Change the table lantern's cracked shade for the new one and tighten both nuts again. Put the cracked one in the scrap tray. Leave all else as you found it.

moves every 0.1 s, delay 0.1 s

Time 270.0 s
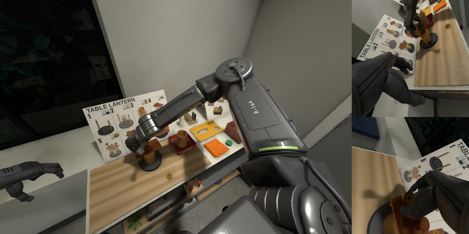C540 R456614328502600500403502525019t512517604i512561605m505537561r492534553l482533547e543533333 L402596286501600500451500413060t513497605i520424605m505424605r491466555l482467550e377546193

R499498502500456502500l500500501e513544510
R500499501499454501500r500500502l501500502
R502499500499447501500r500500501
R502499499499441501500
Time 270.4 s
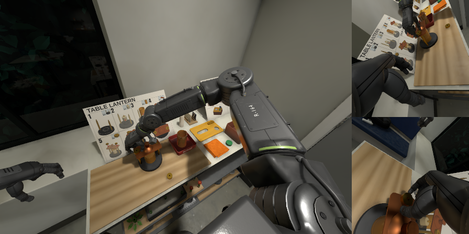C540 R456614328501600501403501477019t512517604i512561605m505537562r492534555l482533549e547542335 L402596286501600500451500413060t513497605i520424605m505424605r491466555l482467550e377546194

R501499498499435501500e467534502
R501499498499434501500t500500501e455521498
R500499498499441501500e452508496
R500499498499451500500e455500494
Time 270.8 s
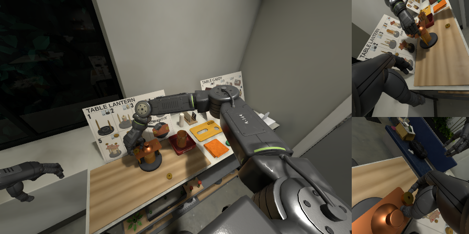C540 R456614328500600501439501421019t512517604i512561605m505537562r492534556l482533550e539555336 L402596286501600500451500413060t513497605i520424605m505424605r491466555l482467550e377546193

R501499499500468500500
R501499499
hold
hold
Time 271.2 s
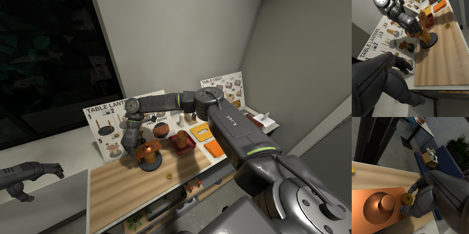C540 R456614328499600499479499402019t512518605i512561605m505537562r492534556l482533550e529555334 L402596286501600500451500413060t513497605i520424605m505424605r491466555l482467550e377546193

hold
hold
R502499500500502500500t500507500i500495500
R502499500500504500500
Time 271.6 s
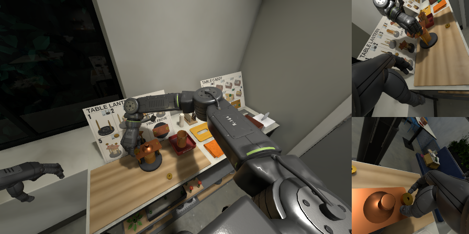C540 R456614328500600500480500402018t512518605i512561605m505537562r492534556l482533550e528555334 L402596286501600500451500413060t513497605i520424605m505424605r491466555l482467550e377546193

R502499500500506500500t500506499i500495500e504496501 Le500499501
R502499500500510500500t501503499i500498500
R502500499500520500500t501507498i501493498r500500499
R502500499500533500500t502512497i502488497m500500497r500500497l500500498
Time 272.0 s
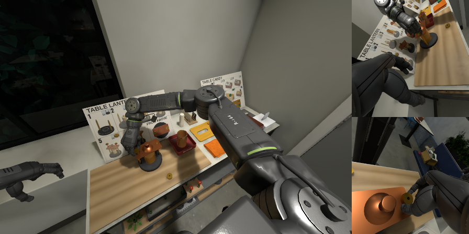C540 R456613328500600500472500404013t512522605i512558606m505537562r492534555l482533550e530554334 L402596286501600500451500413060t513497605i520424605m505424605r491466555l482467550e377546193

R502500499500548500500t502514496i502486496e536488504
R502499500500559501500
R502499500500566501500m500500497r500500498l500500498e535463498
R501499500500567502500r500500498
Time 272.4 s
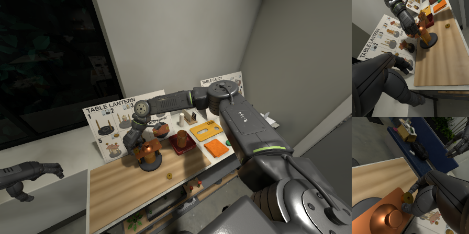C540 R456614328501600501427502431010t512524604i513557605m505537559r492533553l482533548e540550336 L402596286501600500451500413060t513497605i520424605m505424605r491466555l482467550e377546194

R501498499499555502500m500500497r500500498l501500498
R501498499499539502500
R501498498499527502500m500500498r500500498l500501498e478450483
R501499500500522501500e469449478
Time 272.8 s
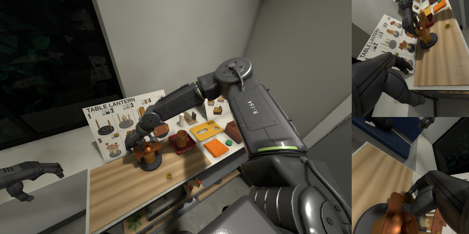C540 R456613328500600500401500484010t512523604i513556605m505537556r492533551l483533546e543533333 L402596286501600500451500413060t513497605i520424605m505424605r491466555l482467550e377545194

R502498499500520500500m500500498r500501498l500500498e467455477
R502499499500519500500e479473485
R502499498499520500500m500501498l500501499
R502500497499532500500
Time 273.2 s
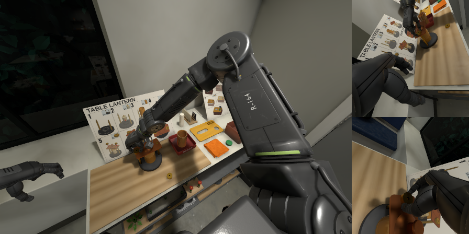C540 R456614328500600501400500506010t512523604i513556605m505537553r492534548l482534543e535519327 L402596286501600500451500413060t513497605i520424605m505424605r491466555l482467550e378546194

R502499500500548500500t504514497r499501499
R502498501501562501500
R501497502501570501500
R501498500501572501500e458513498
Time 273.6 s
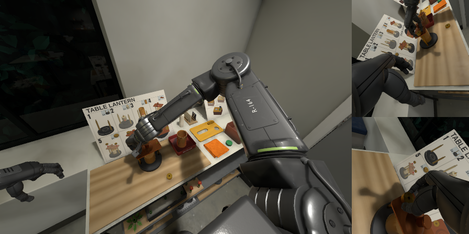C540 R456614328501600499416501555010t513525604i513557605m505538552r491535548l482535543e539530331 L402596286501600500451500413060t513497605i520424605m505424605r491466555l482467550e377546193

R501499500501572501500e442494487
R501499500501571500500e431480475
R502499500501571499500e428472465
R502498500501571499500e429471456
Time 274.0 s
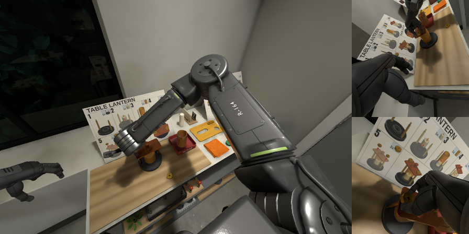C540 R456614328499600498481501598011t513523605i513556605m505538552r491535547l482535543e525531330 L402596286501600500451500413060t513497605i520424605m505424605r491466555l482467550e377546194

R502498500501571499500e440484461
R502498500501564499500e453495469
R501498499501552499500e464500475
R502498499500535499500
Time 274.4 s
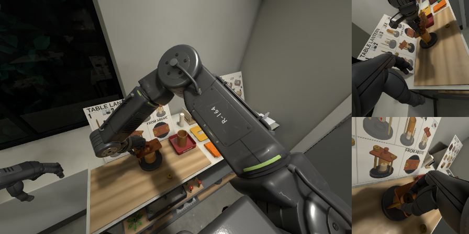C540 R456614329499600500553501585011t512523605i513555605m505538552r491535547l482535543e506524318 L402596286501600500451500413060t513497605i520424605m505424605r491466555l482467550e378546194

hold
hold
hold
hold
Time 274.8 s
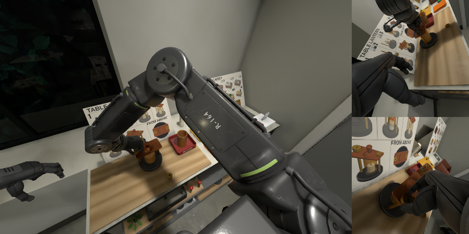C540 R456613328499600500571500571011t512523605i513555605m505538552r491535547l482535543e500524314 L402596286501600500451500413060t513497605i520424605m505424605r491466555l482467550e378545194

R502499499500494500500t503512496i501491497r500501499
R502499499500484500500t501505499i500496499e508500506
R502499500500467500500t500499500i500501500r500499500
R502499500500451500500r500499500
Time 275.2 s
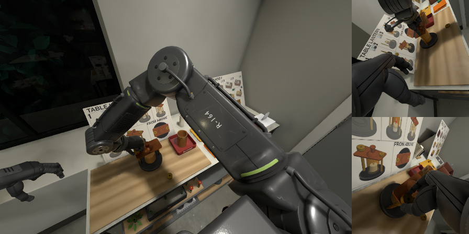C540 R456613328499600501564500577012t513522605i512556605m505538552r491536547l482535543e501524314 L402596286501600500451500413060t513497605i520424605m505424605r491466555l482467550e378545194

R502499499500440500500t499499500i501502500e531489515
R502499498500434499500t498499500i500502500e543499525
R502499498500433499500t498498499i500504500e555512534
R502500498500433500500i500501500e564521537
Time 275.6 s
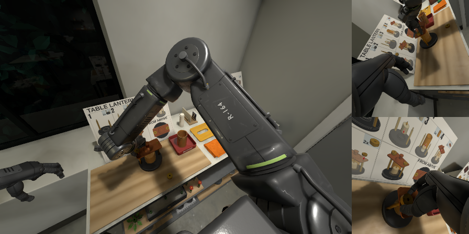C540 R456613329500600500504500600016t512519605i513558605m505538552r491535547l482535543e510521319 L402596286501600500451500413060t513497605i520424605m505424605r491466555l482467550e378546194

R502500499500433501500t500497499i500501500m500499504r500500502l500499502e568528534
R502500499500433501500t501499500m500500505r500499505l501498503e569529528
R502499499500432501500t501500500i500501500m500500506r500499504l500499504e563526520
R503499499500433501500m500500505e555525514
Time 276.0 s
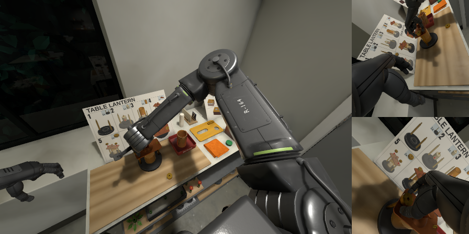C540 R456613328501600500435501576019t512517604i513560605m505537557r492534551l482533545e530528330 L402596286501600500451500413060t513497605i520424605m505424605r491466555l482467550e377545194

R503499499500440501500m500499504r500500502l500500501e538515507
R502499500500448502500t500501500m500500503l500500501
R501499501500454502500m500500502r500500502l500500501e506497499
R499498502500457502500r500500502l500500501e509519505
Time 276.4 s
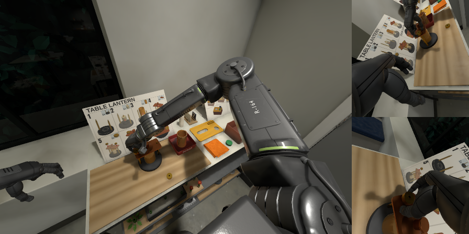C540 R456614327502600500402502519019t512517604i513561605m505537562r492534553l482533548e543533333 L402596286501600500451500413060t513497605i520424605m505424605r491466555l482467550e377545193

R499498502500456502500l500500501
R500498500499454501500
R502499500499447501500r500500501l501500501
R502499499499441501500
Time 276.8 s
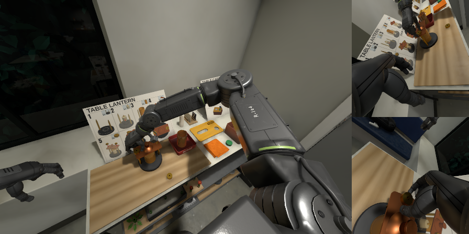C540 R456614328501600501405502470018t512518604i513561605m505537562r492534555l482533549e547541335 L402596286501600500451500413060t513497605i520424605m505424605r491466555l482467550e377546194

R501499498499435501500e468537502
R501499498499434501500l500499501e455521499
R500499498499441501500
R500499498499451501500e455500494 Le500498502
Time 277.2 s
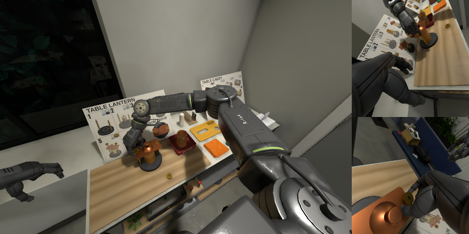C540 R456613328500600501447501415018t512518604i513561605m505537562r492534555l482533550e539554336 L402596286501600500451500413060t513497605i520424605m505424605r491466555l482467550e377546193

R500499498500468500500
R501499499
hold
hold
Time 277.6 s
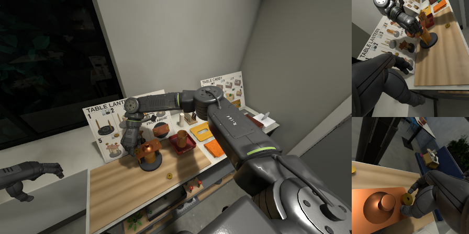C540 R456613328500600500479500402018t512518604i513561605m505537562r492533555l482532550e529554334 L402596286501600500451500413060t513497605i520424605m505424605r491466555l482467550e378545194

hold
hold
R501499500500502500500t500505500i500496500
R501499500500504500500
R502499500500506500500
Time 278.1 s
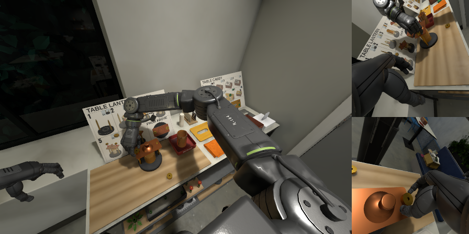C540 R456613328500600500480500402017t513519604i513560605m505537562r492533555l482532550e528554334 L402596286501600500451500413060t513497605i520424605m505424605r491466555l482467550e377545194

R502500500500510500500t500499500i500496500
R502500499500520500500t500506499i500495499e517495503 Le500498502
R502500499500530501500t501514497i501488497m500500497r500500498l501500498 Le499504501
R502499500500532501500t502520494i502482494
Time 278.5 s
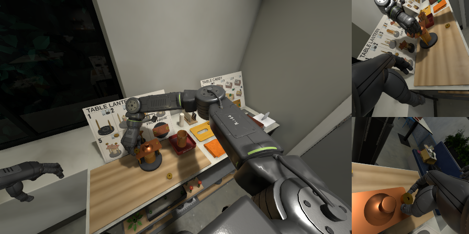C540 R456613328500600500469500405013t512521604i513557605m505537562r492533555l482532550e531554335 L402596286501600500451500413060t513497605i520424605m505424605r491466555l482467550e377545194

R502499500500529501500r500500497l501500498
R501499500500528500500t503519494i503481494m500500497l501500498
R501499500500530500500t503516495i503483495r500500498
R501499500499533501500t502515496i502485496m500500497r500500498l500500498e518486500
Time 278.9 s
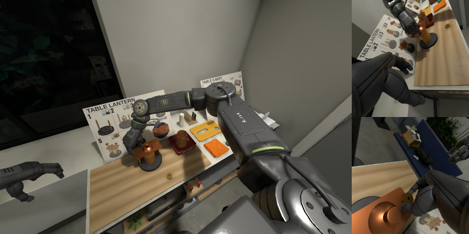C540 R456614328500600501439501421010t512524604i513556605m505537559r492533553l483532548e539551336 L402596286501600500451500413060t513497605i520424605m505424605r491466555l482467550e377546194

R502499499499534501500t502517495i502483495m500500497r500500498l500500498
R501499499500534501500t502515495i502485495r500500498l500500498
R501499500500534501500t502513496i502487496m500500498r500500498
R501499500500534500500t502511497i501488497m500501498r500501498l500501498
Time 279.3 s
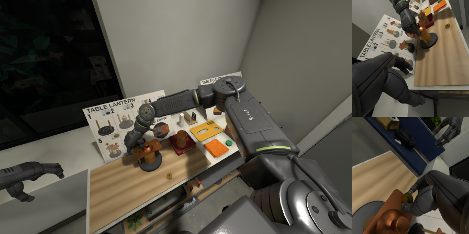C540 R456614328500600500414500449010t512524604i513557605m505537555r492533550l483533545e544546335 L402596286501600500451500413060t513497605i520424605m505424605r491466555l482467550e377546194

R501499500500534500500t502508498i501492498l500501499e493460491
R501499500500534500500t502510497i501490497e486457488
R502499499500534500500t502508498i501491498r500501499l500501499e484463488
R502500498499533500500e494485495
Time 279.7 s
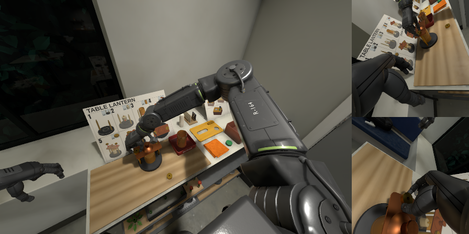C540 R456614328500600501401500485012t512523604i514557605m505538553r492534548l482533544e543533333 L402596286501600500451500413060t513497605i520424605m505424605r491466555l482467550e377546194

R502499499499534501500t502509498e505511503
R501499500500535501500r499501499l500501500
R501499502501536501500t503510498i501489497
R501499502501536501500t502511497i501487496
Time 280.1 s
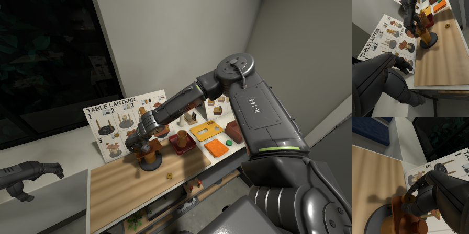C540 R456613328501600500402501522011t512524604i514557605m505538553r492535547l482535543e544532333 L402596286501600500451500413060t513497605i520424605m505424605r491466555l482467550e377546194

R501499502500535501500t502513496i501484495r500501500
R501499500500535501500t502507498i500491498
R501499500500534501500
R502499499501534501500t504509498e477503499
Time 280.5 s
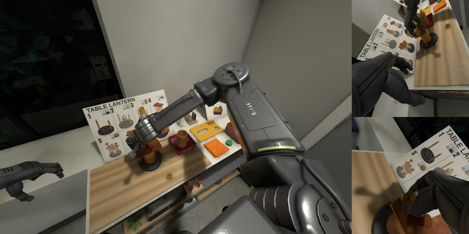C540 R456613328500600500418500558011t511523604i514556605m505538553r491536547l482535543e542537334 L402596286501600500451500413060t513497605i520424605m505424605r491466555l482467550e377546194

R502499499501534500500t505512497i501489497e471495496
R502499499501534500500t506514496i501487496
R502499499500535500500t506516496i501485496e466491492
R502499499500535500500t507518495i502484495e463485488
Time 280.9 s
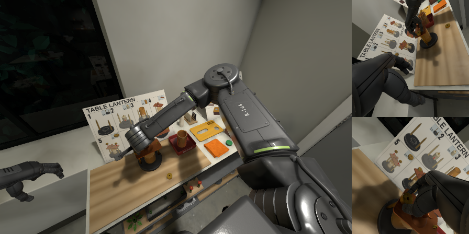C540 R456613328500600500446500584011t510523604i514556605m505538553r491536547l482535543e534537333 L402596286501600500451500413060t513497605i520424605m505424605r491466555l482467550e377546193

R502499500500494500500i502483494e505502501
Rt509518495i502482494
hold
hold
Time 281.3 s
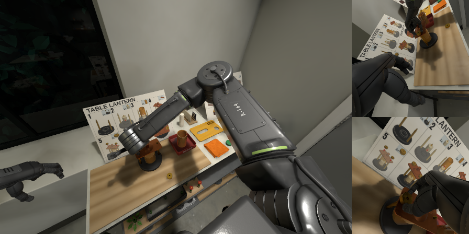C540 R456613328500600500455500589010t511524604i513556605m505538553r491536547l482535543e531536333 L402596286501600500451500413060t513497605i520424605m505424605r491466555l482467550e377546194

hold
R499499498500505500500
R499499498500510500500
R500499498500512501500e487498497
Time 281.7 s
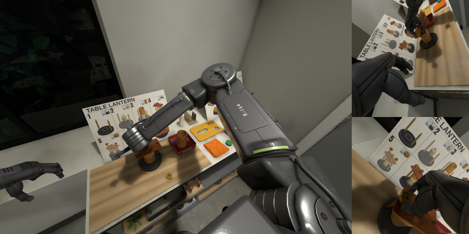C540 R456613328500600500450500587010t513524604i513556605m505538553r491536547l482535543e533537333 L402596286501600500451500413060t513497605i520424605m505424605r491466555l482467550e377546193

R500499498500512501500
hold
hold
hold
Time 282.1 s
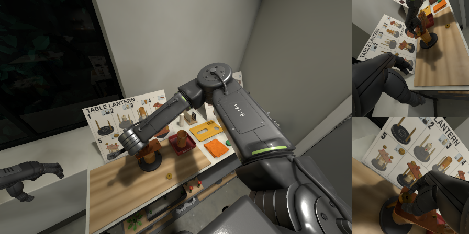C540 R456613328499600500462500592010t511524604i513556605m505538553r491536547l482535543e529537332 L402596286501600500451500413060t513497605i520424605m505424605r491466555l482467550e377546193

hold
R499499499500494500500t505514496i501486496e501497499
R498499499500486500500t502505499i500495499
R498499499500480500500t500499500i500501500
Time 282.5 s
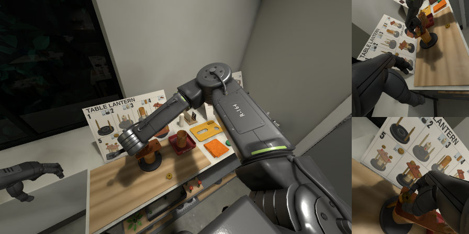C540 R456613328499600500462500592010t511524604i513556605m505538553r491536547l482535543e529536332 L402596286501600500451500413060t513497605i520424605m505424605r491466555l482467550e377546193

R499499499501476500500t500499500i501501500
R500499499501471500500t501499500i501501500
R501499499501469500500t501499500i501502500e521497502
R501499499500476500500t501498500i500503500
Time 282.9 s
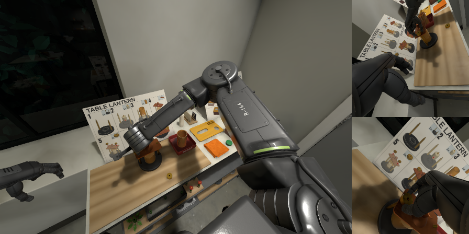C540 R456613328500600501440499580014t510521604i513558605m505538553r491536547l482535543e534536333 L402596286501600500451500413060t513497605i520424605m505424605r491466555l482467550e377546194

Rt501498500i500501500
hold
Rt501498500m500499504r500500502l500500502
Ri499501500m500500505r500498505l500498504
